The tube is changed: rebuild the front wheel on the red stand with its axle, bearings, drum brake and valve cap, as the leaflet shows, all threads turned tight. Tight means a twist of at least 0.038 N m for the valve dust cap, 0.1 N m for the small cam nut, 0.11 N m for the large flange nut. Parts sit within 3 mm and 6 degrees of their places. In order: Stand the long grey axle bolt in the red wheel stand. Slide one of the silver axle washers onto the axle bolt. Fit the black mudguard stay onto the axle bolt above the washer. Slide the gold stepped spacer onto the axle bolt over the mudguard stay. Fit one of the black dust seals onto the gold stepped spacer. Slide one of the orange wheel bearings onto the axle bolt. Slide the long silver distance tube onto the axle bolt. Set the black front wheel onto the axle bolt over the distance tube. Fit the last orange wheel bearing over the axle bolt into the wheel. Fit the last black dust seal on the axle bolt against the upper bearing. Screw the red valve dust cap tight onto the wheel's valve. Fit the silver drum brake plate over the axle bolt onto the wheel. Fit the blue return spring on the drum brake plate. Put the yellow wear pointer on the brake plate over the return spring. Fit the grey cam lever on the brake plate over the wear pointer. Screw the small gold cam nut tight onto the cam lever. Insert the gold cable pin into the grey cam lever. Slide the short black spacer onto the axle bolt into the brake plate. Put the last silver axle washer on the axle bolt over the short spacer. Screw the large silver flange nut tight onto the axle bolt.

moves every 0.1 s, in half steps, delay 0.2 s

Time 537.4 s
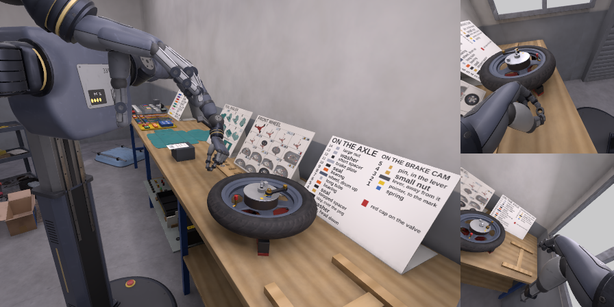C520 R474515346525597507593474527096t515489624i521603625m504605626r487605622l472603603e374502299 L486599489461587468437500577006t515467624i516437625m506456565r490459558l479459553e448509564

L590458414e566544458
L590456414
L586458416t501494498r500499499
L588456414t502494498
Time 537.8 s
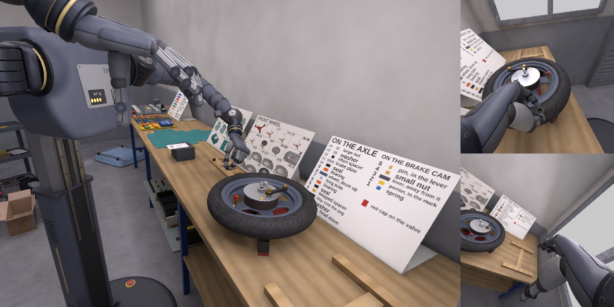C520 R474515346525597507593474527096t515489624i521603625m504605626r487605622l472603603e374502299 L506590470461587469437500578006t515467624i516437625m506456565r490459558l479459553e461520555

L586466418i501507498
L578486424t502492498i501508498m500499499
L562504438t501491497i501510497m500499498r500499499l500499499
L540520460t501489497i501511497
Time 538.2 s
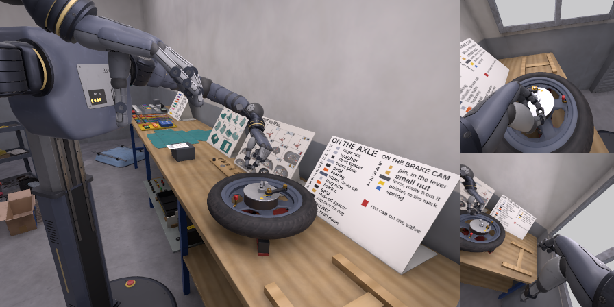C520 R474515346525597507593474527096t515489624i521603625m504605626r487605622l472603603e374502299 L525582452461586469437500578006t516467624i516437625m506456565r490458558l479459552e477527540

L522520480t501488496i502512496r500499499
L506512494t501487496i502514496m500500499l500500499
Lt500489497i501512497r499499499
Lt500494498i501507498
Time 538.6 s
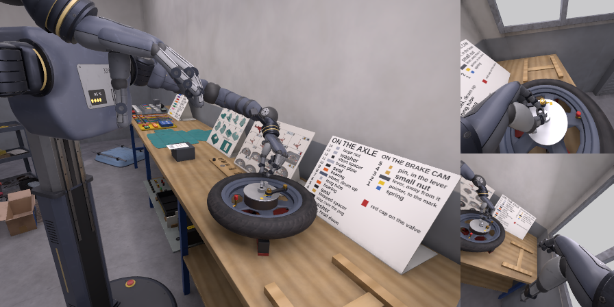C520 R474515346525597507593474527096t515489624i521603625m504605626r487605622l472603603e374502299 L533585444461586469437500578005t517467624i516438625m506455563r490457557l478458552e481530532

Lt500495499i501506499m500500501l500500501
L498500496i501506498r500501501
L490504490m500500502l501501501
L486506488r500501501l501501501
